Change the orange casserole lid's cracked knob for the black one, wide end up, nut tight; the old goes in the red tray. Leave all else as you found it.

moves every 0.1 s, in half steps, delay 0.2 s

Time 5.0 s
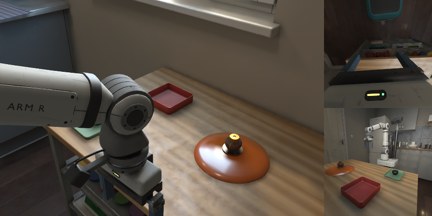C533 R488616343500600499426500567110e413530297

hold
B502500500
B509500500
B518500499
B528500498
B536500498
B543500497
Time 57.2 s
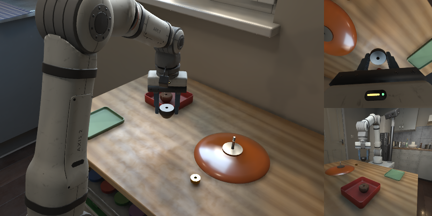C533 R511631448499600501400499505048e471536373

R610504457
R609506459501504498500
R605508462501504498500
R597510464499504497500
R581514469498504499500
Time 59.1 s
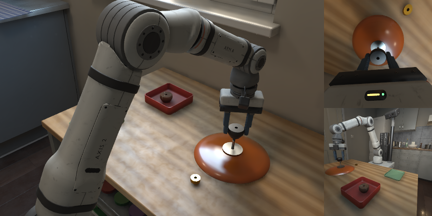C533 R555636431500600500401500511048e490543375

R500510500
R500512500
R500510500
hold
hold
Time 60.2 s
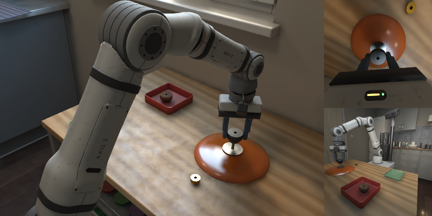C533 R555642431500600500401500511048e492544377

R500520500
R500508500
hold
hold
R500500500
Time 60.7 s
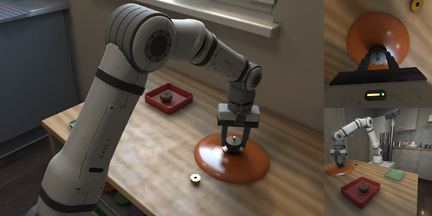C533 R555648431500600500401500511048e493545378

hold
hold
hold
R500500500500500500514
R500500500500500500512
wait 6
R500472500
R497446496
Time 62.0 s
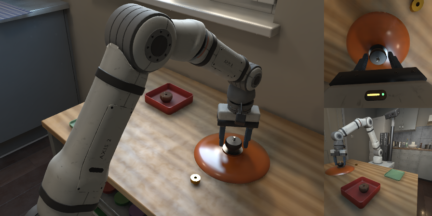C533 R555648431500600500401500511060e493545378

R485438486
R469452473500500500486
R445470454
R426482438
R416500428
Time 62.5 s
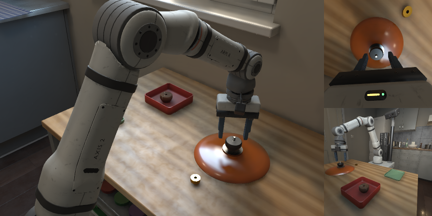C533 R551637427500600500401500511059e485540371

R416514428
R422534433
R432546440
R449556456
R467554472
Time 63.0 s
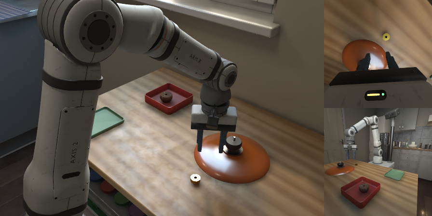C533 R531640410501600501401500511046e471533358

R483544485
R494532495
R497518496
hold
R500500500
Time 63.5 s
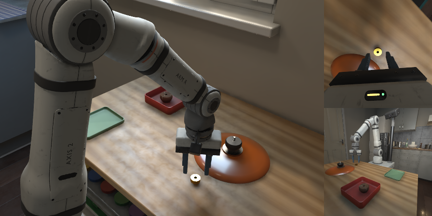C533 R525651405500600500401500511046e472533359

hold
hold
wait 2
R502516501500500500494
R503530499
R501536498
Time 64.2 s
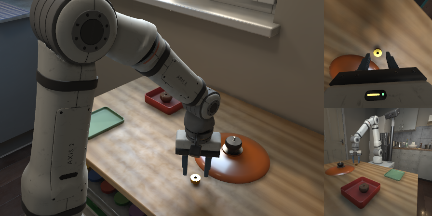C533 R525652405500600500401500511046e472533359

R500526500
R500512500
R500504500
hold
R500500500500502500474
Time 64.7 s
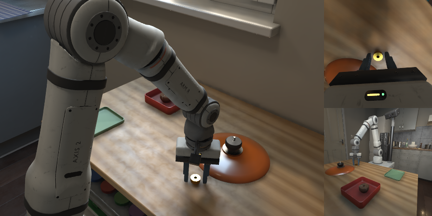C533 R525658405500600500401500511040e475534362

hold
hold
hold
hold
hold
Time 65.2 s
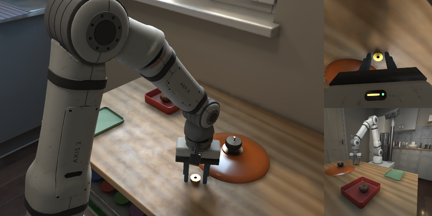C533 R525658405500600500401500512040e475534362

hold
hold
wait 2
R502482501
R504462505
R514440512
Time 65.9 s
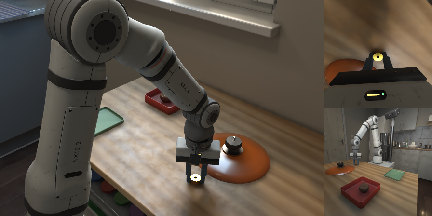C533 R525658405500600500401500512027e475534362

R525428522
R542426537
R558430550
R570446561
R576460566
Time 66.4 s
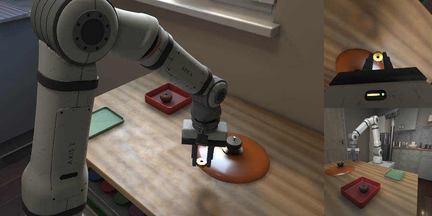C533 R532642410500600500401500512027e473534360

R575476565500498500500
R571488563
R560502553
R549512541
R530516524
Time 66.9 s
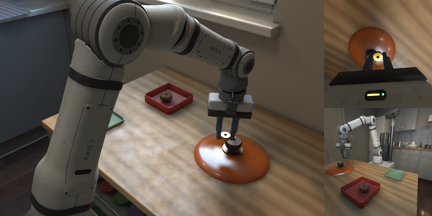C533 R550635426499600500401500511027e487540372

R516516513
hold
hold
hold
hold
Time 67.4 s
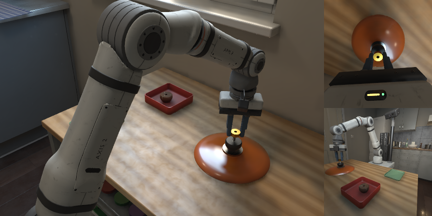C533 R555638431500600500401500511027e491543375

R500500500
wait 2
R500500500
R500504500
R499506502
R497508501
R498508499
R500510500
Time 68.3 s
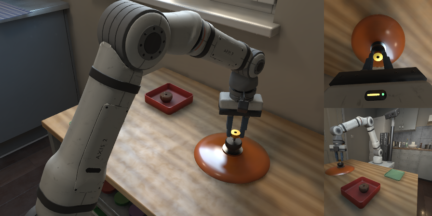C533 R555639431500600500401500511027e491543376

R500510500
R500508500
R498506499
hold
hold
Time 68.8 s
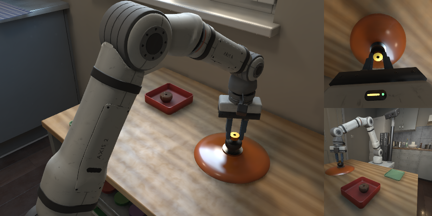C533 R555641431500600500401500511027e492544376

R500502500500546500500
R500502500500590500500
R500502500500616500500
R500502500502618501500
R500502500502620501500
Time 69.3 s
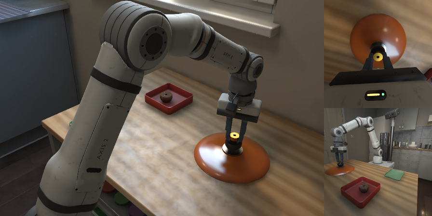C533 R555641431500600500417500556027e492544376

R500502500501618503500
R500502500501618503500
R500502500502618501500
R500502500502620501500
R500502500502618501500
